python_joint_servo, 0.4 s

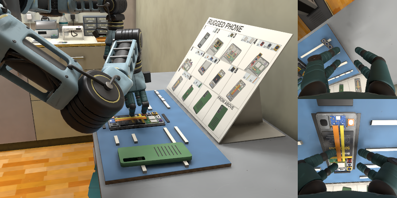R joints 47 11 -65 97 -136 102 159, 423 22 34, 10 4 -99, -1 100 4, 43, tips 19 -30 115, 19 30 114, -19 30 114, -19 -30 114. L joints 60 73 -62 121 -98 93 106, 402 295 116, 0 0 -100, 50 87 0, 34, tips 19 25 131, 19 -25 131, -19 -25 131, -19 25 131. Torso joints 757. Base. Camera 264 -749 384, 23 90 -36, 97 -24 2
right.servo_j([0.828, 0.187, -1.136, 1.693, -2.380, 1.775, 2.778])
right.gripper.move(0.043)
right.move_thumb(0.019, -0.030, 0.115)
right.move_index(0.019, 0.030, 0.114)
right.move_middle(-0.019, 0.030, 0.114)
right.move_ring(-0.019, -0.030, 0.114)
left.servo_j([1.045, 1.276, -1.088, 2.113, -1.712, 1.625, 1.849])
left.gripper.move(0.034)
left.move_thumb(0.019, 0.025, 0.131)
left.move_index(0.019, -0.025, 0.131)
left.move_middle(-0.019, -0.025, 0.131)
left.move_ring(-0.019, 0.025, 0.131)
torso.move(0.757)
base.move(0.000, 0.000, 0.000)

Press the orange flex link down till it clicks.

right.servo_j([0.835, 0.127, -1.108, 1.605, -2.325, 1.768, 2.757])
right.gripper.move(0.062)
right.move_thumb(0.019, -0.038, 0.123)
right.move_index(0.019, 0.040, 0.123)
right.move_middle(-0.019, 0.040, 0.123)
right.move_ring(-0.019, -0.039, 0.122)
left.servo_j([1.045, 1.276, -1.088, 2.114, -1.712, 1.626, 1.851])
left.move_thumb(0.019, 0.025, 0.132)
